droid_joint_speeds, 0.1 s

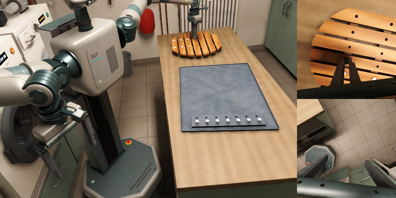R joints -5 113 17 124 -65 87 -143, 403 -450 243, 0 0 -100, 0 -100 0, 128. L joints 72 116 -88 83 -80 77 18, 175 850 54, 0 0 -100, 79 -61 0, 14. Torso joints 671. Base. Camera 901 -672 791, -51 62 -60, 82 56 -12

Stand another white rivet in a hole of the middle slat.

[0.00, 0.00, 0.00, 0.00, 0.00, 0.00, 0.00, 0.00, 0.05, 0.02, -0.03, -0.04, 0.07, -0.02, -0.08, 0.78, 0.000, 0.000, 0.000, 0.00]
